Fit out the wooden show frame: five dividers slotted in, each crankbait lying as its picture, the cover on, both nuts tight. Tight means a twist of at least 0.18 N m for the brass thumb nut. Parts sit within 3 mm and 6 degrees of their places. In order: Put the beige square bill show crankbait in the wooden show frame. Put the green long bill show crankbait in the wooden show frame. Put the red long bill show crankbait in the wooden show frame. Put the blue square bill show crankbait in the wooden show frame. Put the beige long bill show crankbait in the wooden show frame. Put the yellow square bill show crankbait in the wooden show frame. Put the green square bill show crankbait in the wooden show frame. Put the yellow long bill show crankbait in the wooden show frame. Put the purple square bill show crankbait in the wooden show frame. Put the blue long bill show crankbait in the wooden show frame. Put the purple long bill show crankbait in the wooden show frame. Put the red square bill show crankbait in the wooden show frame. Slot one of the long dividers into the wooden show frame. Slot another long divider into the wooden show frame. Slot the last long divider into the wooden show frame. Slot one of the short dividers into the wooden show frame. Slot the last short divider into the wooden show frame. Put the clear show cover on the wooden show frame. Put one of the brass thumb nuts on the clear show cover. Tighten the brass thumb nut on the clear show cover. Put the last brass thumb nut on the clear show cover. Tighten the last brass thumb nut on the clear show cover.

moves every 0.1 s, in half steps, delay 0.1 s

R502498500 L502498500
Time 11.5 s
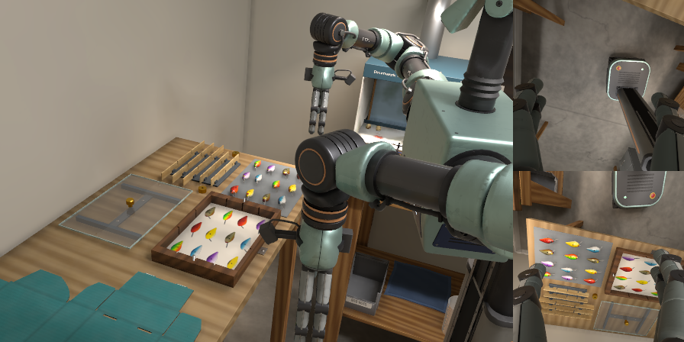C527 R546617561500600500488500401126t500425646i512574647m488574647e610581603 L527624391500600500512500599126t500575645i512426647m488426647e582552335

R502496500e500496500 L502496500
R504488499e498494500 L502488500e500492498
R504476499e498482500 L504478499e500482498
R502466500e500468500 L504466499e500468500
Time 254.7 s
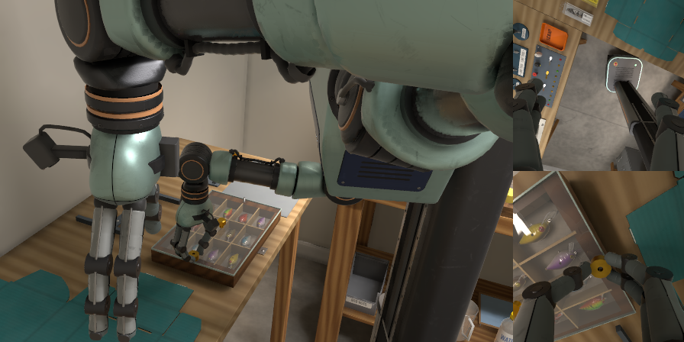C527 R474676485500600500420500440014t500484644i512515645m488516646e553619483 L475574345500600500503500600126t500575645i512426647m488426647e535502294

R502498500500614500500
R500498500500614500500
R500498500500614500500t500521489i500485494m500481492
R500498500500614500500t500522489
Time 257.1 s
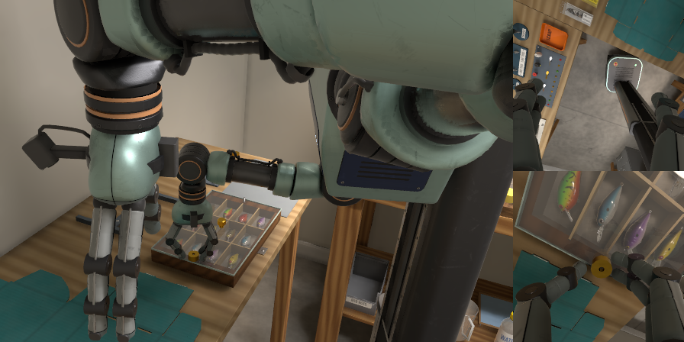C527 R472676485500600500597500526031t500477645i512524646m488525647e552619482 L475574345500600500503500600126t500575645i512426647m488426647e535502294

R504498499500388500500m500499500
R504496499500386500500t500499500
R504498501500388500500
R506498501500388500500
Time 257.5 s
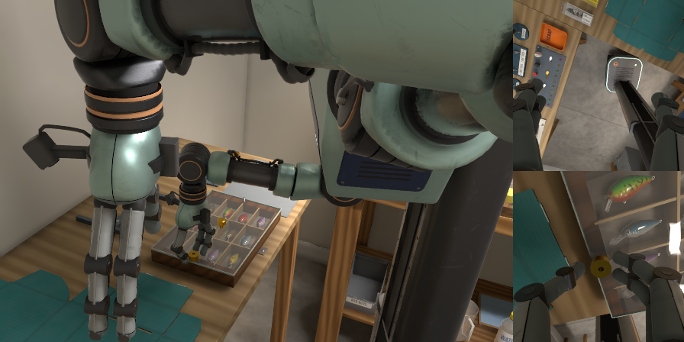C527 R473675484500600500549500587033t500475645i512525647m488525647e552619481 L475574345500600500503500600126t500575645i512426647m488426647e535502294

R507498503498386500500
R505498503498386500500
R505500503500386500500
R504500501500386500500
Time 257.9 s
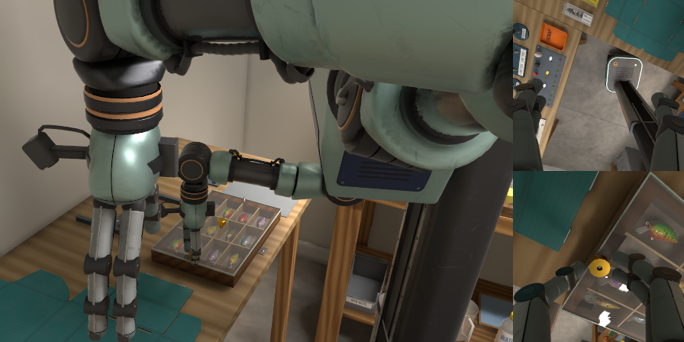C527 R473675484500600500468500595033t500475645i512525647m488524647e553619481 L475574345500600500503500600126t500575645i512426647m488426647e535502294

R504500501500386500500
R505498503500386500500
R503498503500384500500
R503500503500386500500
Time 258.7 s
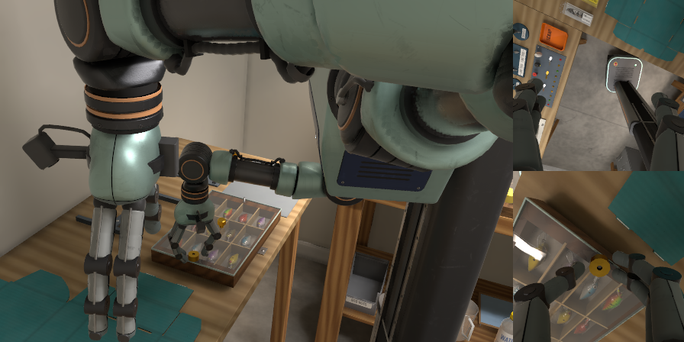C527 R473675485500600500410500456033t500475645i512525647m488524647e553619482 L475574345500600500503500600126t500575645i512426647m488426647e535502294

R501498504500388498500
R500500502500386498500
R500500502500386500500
R498498502498388502500
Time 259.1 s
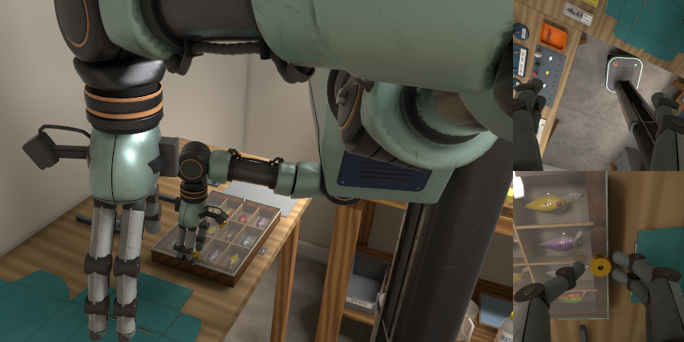C527 R473676485501600500473500404033t500475645i512525647m488524647e552619482 L475574345500600500503500600126t500575645i512426647m488426647e535502294

R500498500498386500500
R500500500500386500500
R500500500500386500500
R500500500500386500500
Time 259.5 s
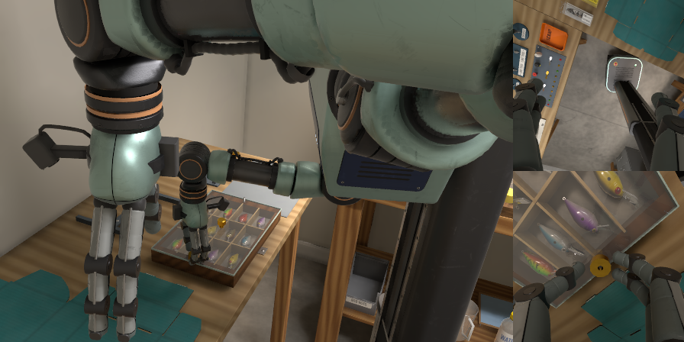C527 R473676485500600500554500416033t500475645i512525647m488524647e552619482 L475574345500600500503500600126t500575645i512426647m488426647e535502294

R500500500500398500500t500504501i500494500m500495500
R502500500500438500500
R502498500500472500500t500505500i500494500m500495500
Rt500506500i500494500m500495500
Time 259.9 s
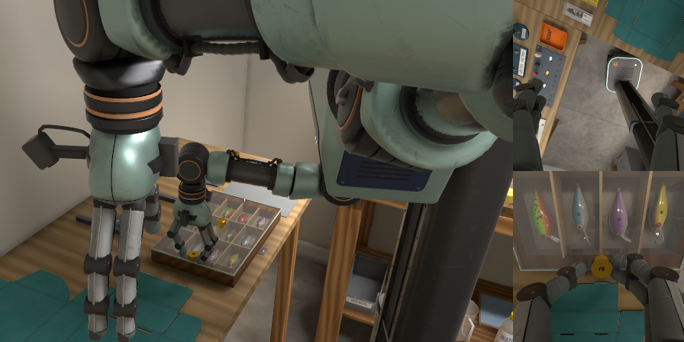C527 R472676485500600501595500469027t500477646i512521647m488521647e552619482 L475574345500600500503500600126t500575645i512426647m488426647e535502294

Rt500506500i500494500m500495500
Rt500506500i500499499m500494500
Rt500502499i500496498m500498499
R500500502498514502500t500512495i500489496m500491497
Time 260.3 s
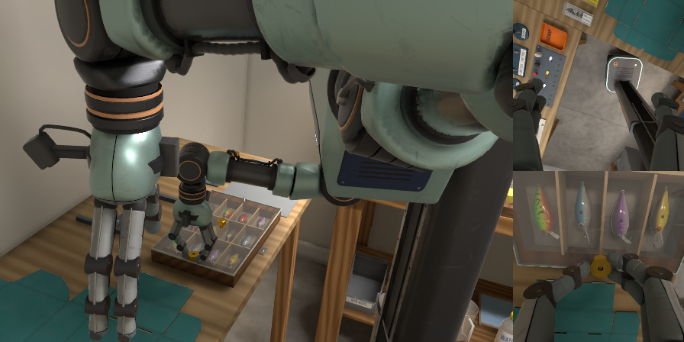C527 R473676485501600501596500474019t500482646i512518648m488518647e552619481 L475574345500600500503500600126t500575645i512426647m488426647e535502294

R503500503500556502500t500519490i500482493m500485493
R503498503500596500500
R503498503500610500500t500518492i500483494m500485494
R503498503500612500500
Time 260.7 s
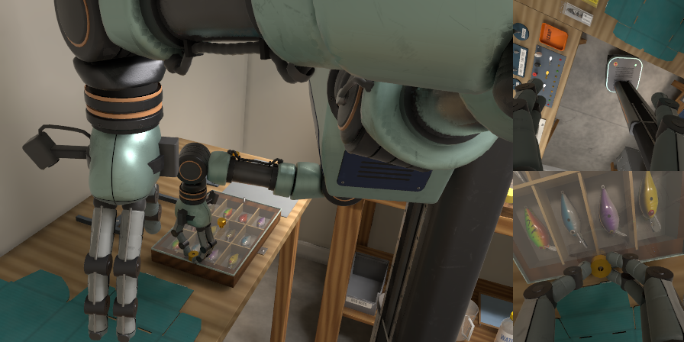C527 R473676485500600500580500439016t500484645i512517647m488516646e552619482 L475574345500600500503500600126t500575645i512426647m488426647e535502294

R505498503500616500500
R505498503500614500500
R504498501500616500500
R504498501500612500500
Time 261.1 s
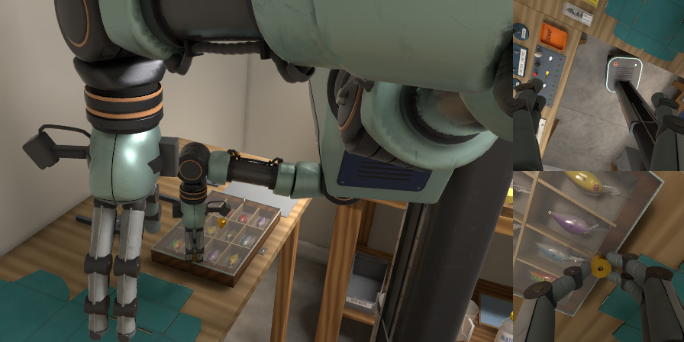C527 R473676485501600500507500400015t500484645i512517647m488516646e552619483 L475574345500600500503500600126t500575645i512426647m488426647e535502294

R504498501500614502500
R504498501502614502500
R504498499500614500500
R502498500500616500500
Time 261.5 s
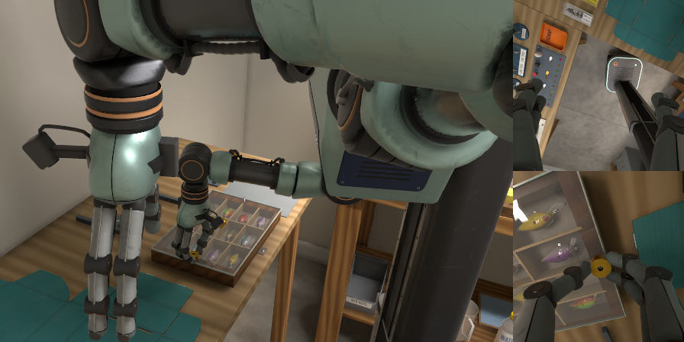C527 R473676485500600500431500428015t500484645i512517647m488516646e553619482 L475574345500600500503500600126t500575645i512426647m488426647e535502294

R502498500500612500500i500484494
R502498500500614500500
R502498498500614500500t500521490i500482493m500485494
R500498498500616500500t500518492i500484494m500487495
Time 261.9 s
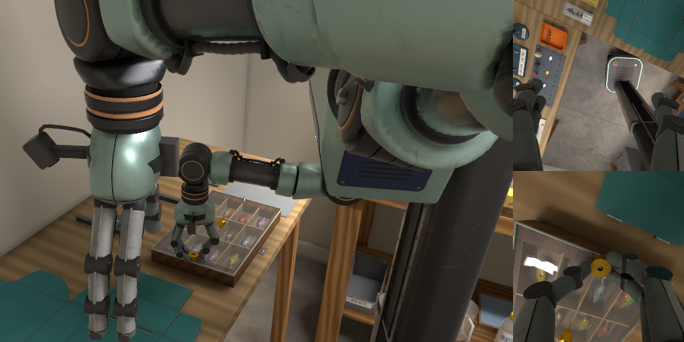C527 R474676485500600500400500504015t500484645i512517647m488516646e553619482 L475574345500600500503500600126t500575645i512426647m488426647e535502294

R500498500500614500500
R500498500500612500500t500521490i500482493m500485494
R498498500500616500500t500522490m500484494
R498498500500616500500t500518492i500484494m500487495
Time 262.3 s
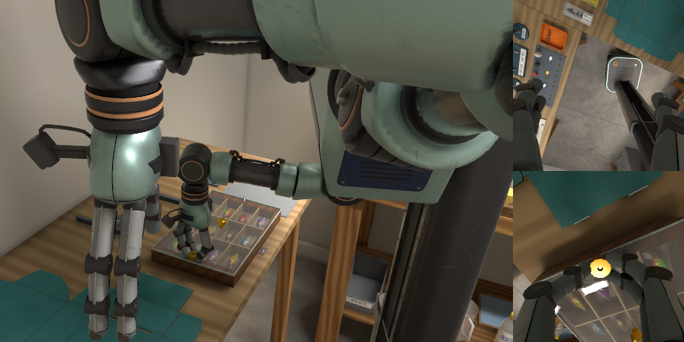C527 R474676484500600500436500577015t500484645i512517647m488516646e553619482 L475574345500600500503500600126t500575645i512426647m488426647e535502294

R498498500500614500500t500522490i500482493m500484494
R498498500500614500500t500524488i500480492m500482493
R498498502500614500500t500525487i500479491m500481492
R498500502500616500500
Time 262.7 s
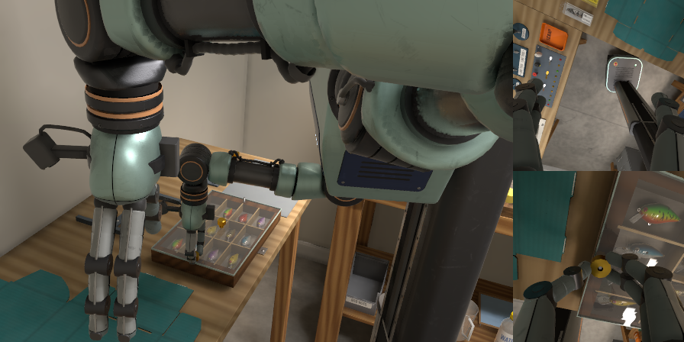C527 R473676484500600500516500599015t500484645i512517647m488516646e553619481 L475574345500600500503500600126t500575645i512426647m488426647e535502294

R498500502500612500500
R499498504500614500500t500525487
R499498504500608500500t500520491i500483494m500484494
R499498504500578500500t500508497i500493498m500494498
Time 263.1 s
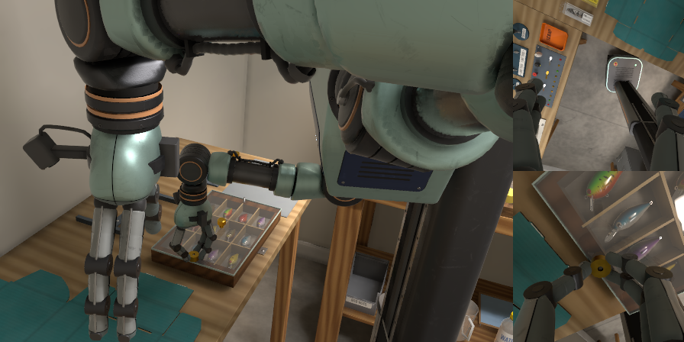C527 R473676484500600500584500554015t500484645i512516646m488515646e552619481 L475574345500600500503500600126t500575645i512426647m488426647e535502294

R500498502500540500500t500499500i500501500m500501500
R500500502500514500500t500498500i500502500m500502500
Rt500497500i500503500m500503500
Rt500496500i500503500m500503500
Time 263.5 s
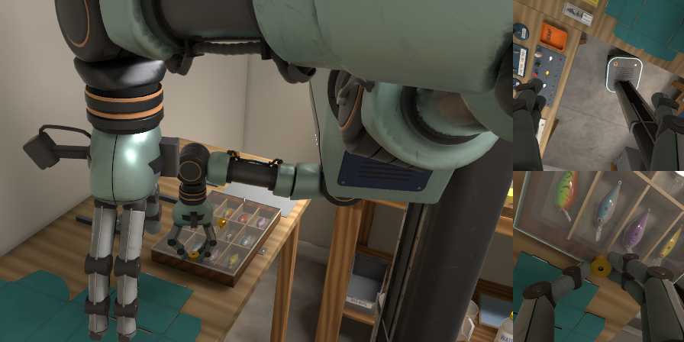C527 R472676484500600500598500519019t500482645i512518647m488518647e552619481 L475574345500600500503500600126t500575645i512426647m488426647e535502294

Rt500493500i500506500m500507500
R502500502500498500500i500507500m500507500
R504498501500466500500i500507500m500507500
R504498499500422500500m500505500
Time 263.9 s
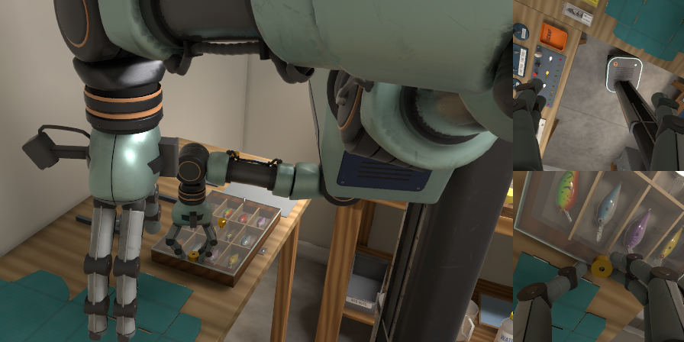C527 R472676485500600500598500519029t500476645i512523647m488523647e552619482 L475574345500600500503500600126t500575645i512426647m488426647e535502294

R504496499500394500500i500501500m500501500
R504496499498388500500i500498500m500499500
R504496501498386500500m500498500
R504498501500386502500m500498500
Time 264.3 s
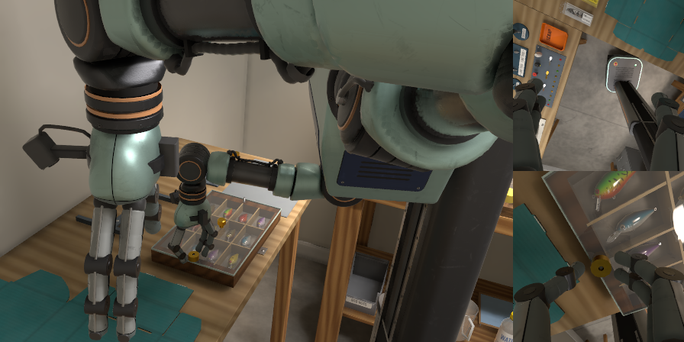C527 R473676484500600500564500577035t500475645i512527647m488526647e552619481 L475574345500600500503500600126t500575645i512426647m488426647e535502294

R504498501500384502500
R504498501500386500500
R505498503500386500500
R505500503500384500500
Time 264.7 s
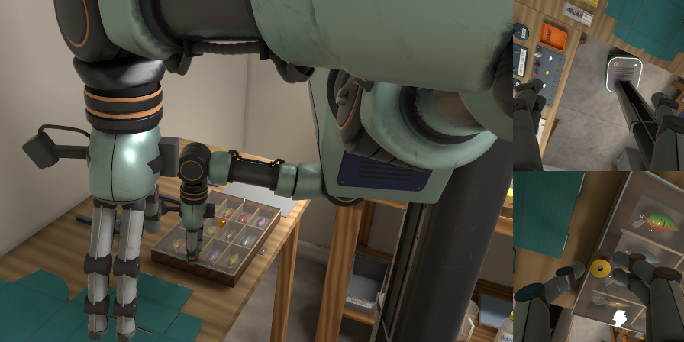C527 R473675484500600500485500599033t500475645i512525647m488525647e553619481 L475574345500600500503500600126t500575645i512426647m488426647e535502294

R505500503500388500500
R505500503500388500500
R505498503500386500500
R503498503500386498500
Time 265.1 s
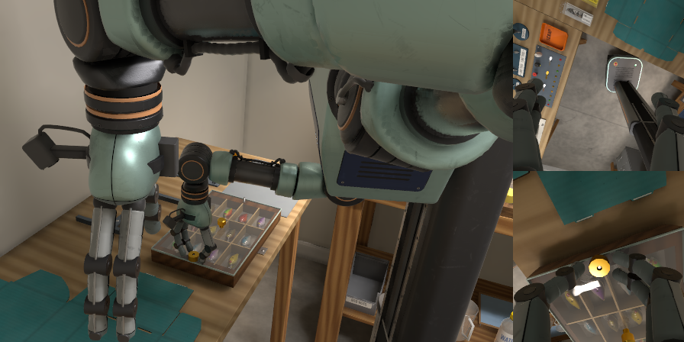C527 R473676484500600500416500554033t500475645i512525647m488525647e553619481 L475574345500600500503500600126t500575645i512426647m488426647e535502294

R503498503500386498500
R501500504498388500500
R501500504498386500500
R501498504500384500500
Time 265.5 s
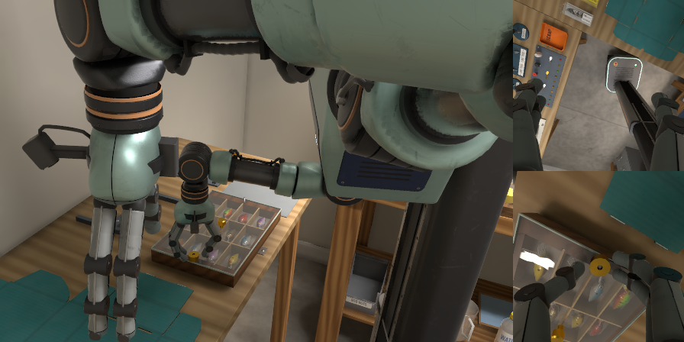C527 R473676485500600500404500473033t500475645i512525647m488525647e553619482 L475574345500600500503500600126t500575645i512426647m488426647e535502294

R501498504500388500500
R500498502500386500500
R500498502500388500500
R500498502500386500500
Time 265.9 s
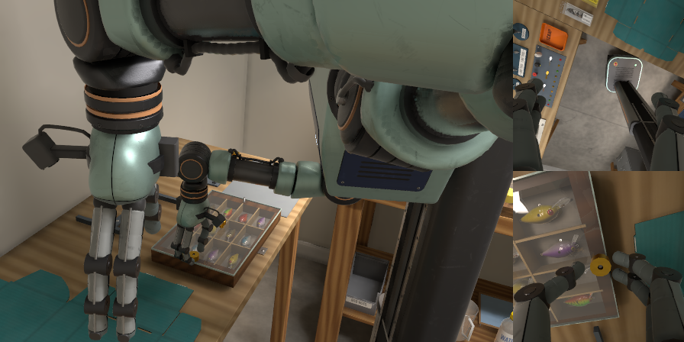C527 R473676485501600500457500410033t500475645i512525647m488525647e552619483 L475574345500600500503500600126t500575645i512426647m488426647e535502294

R500500502500384500500
R500500500498386500500
R498500500498386500500
R500500500500384500500
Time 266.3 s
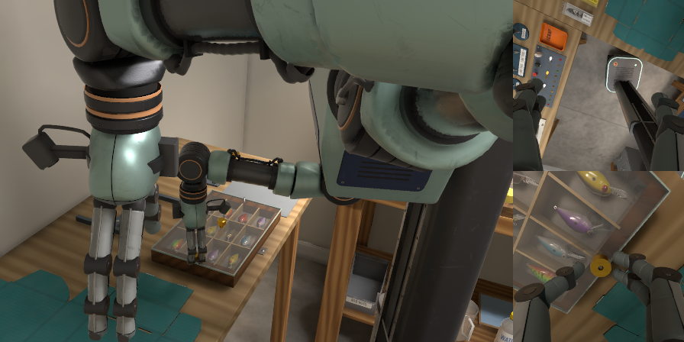C527 R473676485501600500538500408033t500475645i512525647m488525647e552619482 L475574345500600500503500600126t500575645i512426647m488426647e535502294

R500502500500388502500
R502502500500406500500t500505500i500495500m500495500
R502500500500452500500
Ri500495500m500495500
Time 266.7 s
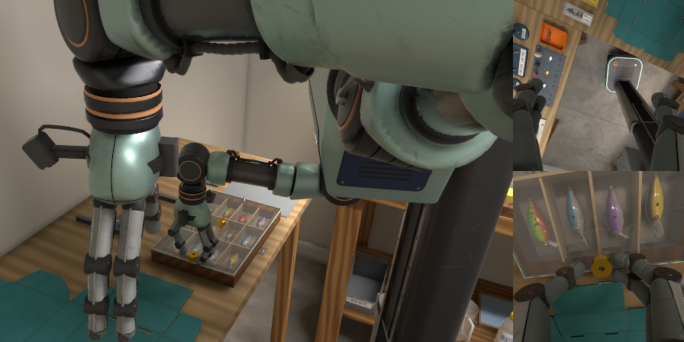C527 R472676485500600501593500462032t500475645i512524647m488524647e552619482 L475574345500600500503500600126t500575645i512426647m488426647e535502294

Rt500505500i500495500m500495500
R502500502500500500500t500505500i500495500m500495500
Ri500495500m500495500
Rt500505500i500500499m500498500
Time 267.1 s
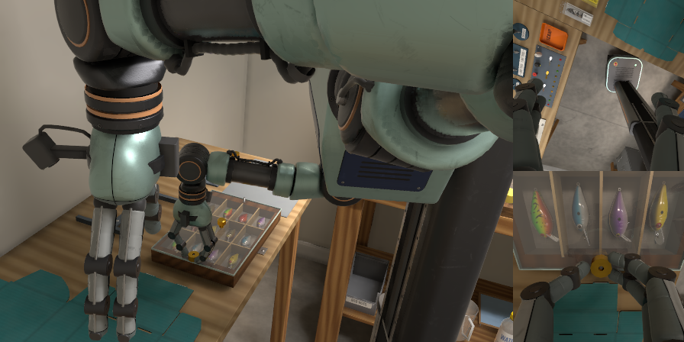C527 R472676485500600501595500468020t500482645i512519647m488518647e552619482 L475574345500600500503500600126t500575645i512426647m488426647e535502294

Rt500504499i500496499m500497499
Rt500513494i500489496m500489496
Rt500522489i500481492m500482492
Rt500524487i500479491m500479491
hold
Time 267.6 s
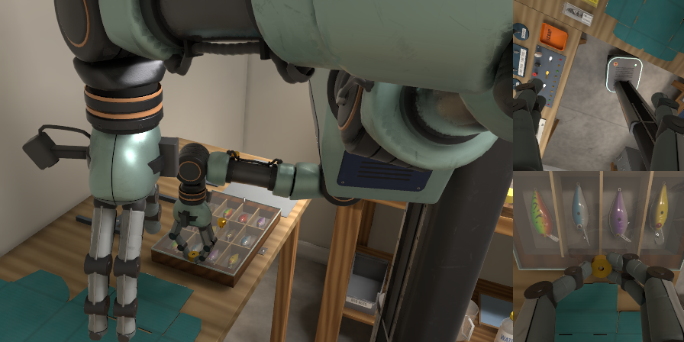C527 R472676485500600501595500468014t500485645i512517646m488516646e552619482 L475574345500600500503500600126t500575645i512426647m488426647e535502294

Ri500480492
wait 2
R503498503500540500500
R503498503500582502500
R503498503500598502500
R503498503500600500500
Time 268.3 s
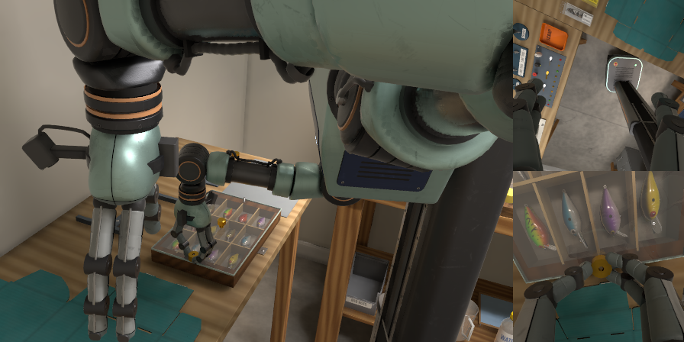C527 R472676485500600501582500442013t500485644i512516646m488516646e552619482 L475574345500600500503500600126t500575645i512426647m488426647e535502294

R505498503500600500500
R504498501500600500500
R504498501500600502500
R504498501500600502500
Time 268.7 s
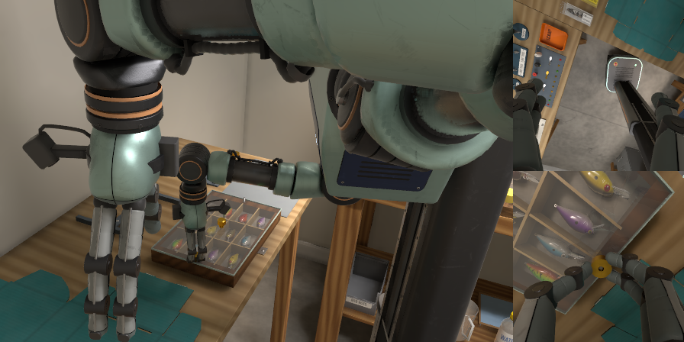C527 R473676485501600500522500402013t500485644i512516646m488516646e552619483 L475574345500600500503500600126t500575645i512426647m488426647e535502294

R504498501500598500500
R502498500500596500500
R502498500500576500500
R502498502500554500500
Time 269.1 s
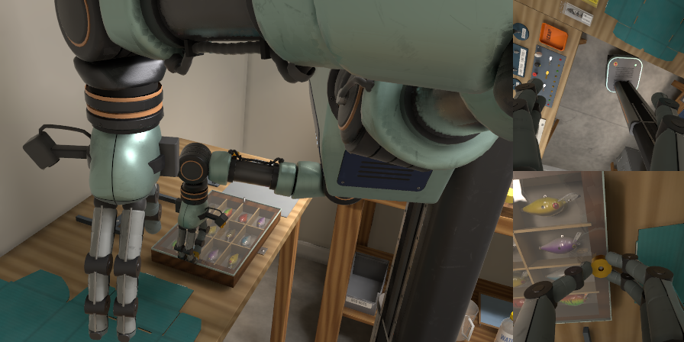C527 R473676485501600500451500413014t500485645i512516646m488516646e553619483 L475574345500600500503500600126t500575645i512426647m488426647e535502294

R502498502500542500500
R502498500500542500500
R502498500500540500500
R502498500500538500500
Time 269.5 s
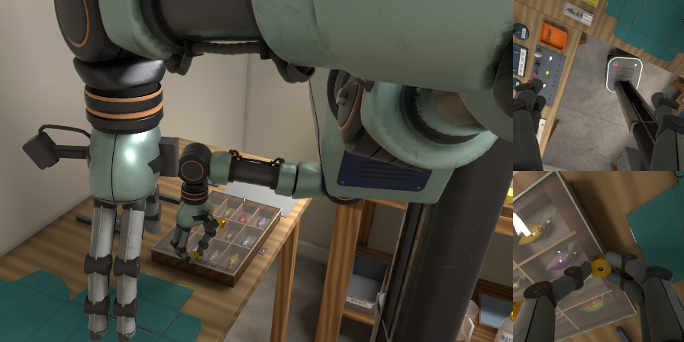C527 R474676485500600500423500436013t500485645i512516646m488515646e553619483 L475574345500600500503500600126t500575645i512426647m488426647e535502294

R502498500500540500500
R500498500500540500500
R500498500500540500500
R502498500500540500500
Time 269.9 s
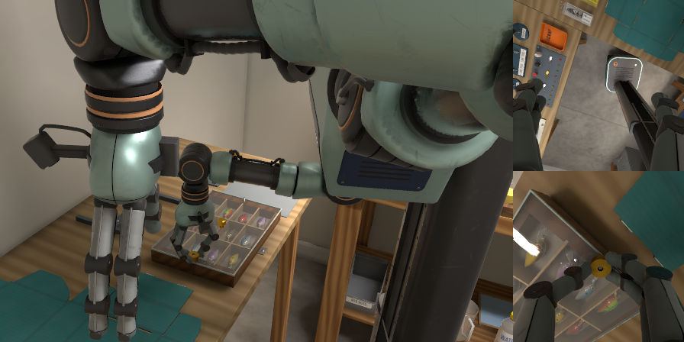C527 R474676485500600500408500461013t500485645i512516646m488515646e553619482 L475574345500600500503500600126t500575645i512426647m488426647e535502294

R500498500500540500500
R500498500500540500500
R500498500500540500500
R500498500500536500500
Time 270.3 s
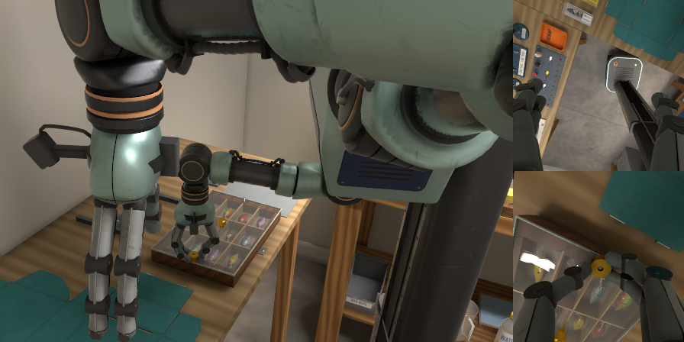C527 R474676485500600500401500490013t500485645i512516646m488515646e553619482 L475574345500600500503500600126t500575645i512426647m488426647e535502294

R500498500500522500500
hold
R500498502500502500500
hold
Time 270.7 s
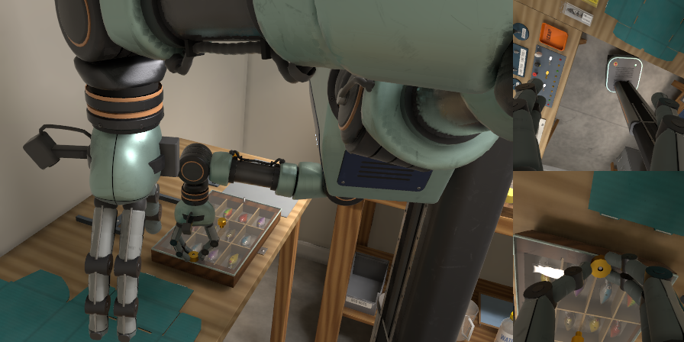C527 R474676485500600500400500507013t500485645i512516646m488515646e553619482 L475574345500600500503500600126t500575645i512426647m488426647e535502294

hold
R500498502500516500500
R500498500500534500500
R500498500500540500500
